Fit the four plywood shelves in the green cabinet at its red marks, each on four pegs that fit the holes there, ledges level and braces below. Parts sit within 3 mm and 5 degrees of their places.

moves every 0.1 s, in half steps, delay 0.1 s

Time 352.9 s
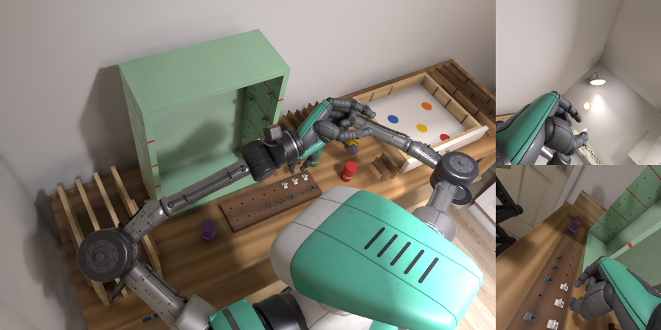C554 R567758436496600494408494461011t515529625i515565626m507544574r490540566l478539559e656701400 L572638383598489482486529405009t515470624i515435625m507457574r490460566l478461559e456683328

R504530498
R501518496500502500500
R499508497
hold
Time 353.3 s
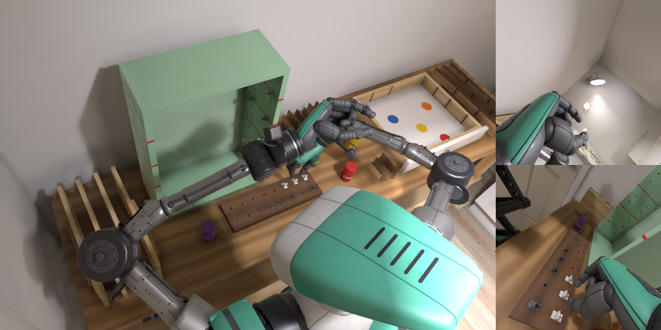C554 R568765436496600496409495458011t515529625i515565626m507544574r490540566l478539559e655703401 L572638383598489482486529405009t515470624i515435625m507457574r490460566l478461559e456683328

hold
hold
R502512497
R503526492
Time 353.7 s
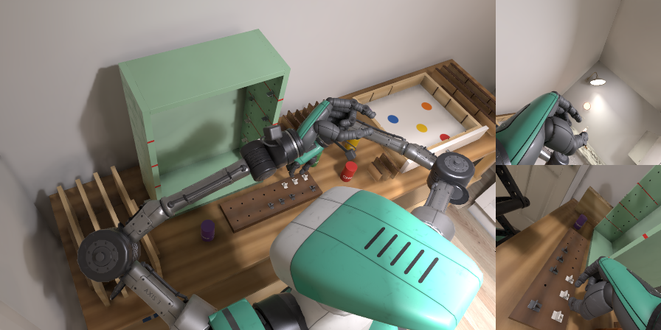C554 R568765436496600496409495459011t515529625i515565626m507544574r490540566l478539559e655703401 L572638383598489482486529405009t515470624i515435625m507457574r490460566l478461559e456683328

R503530492
R503524495
R502514497
R502506497
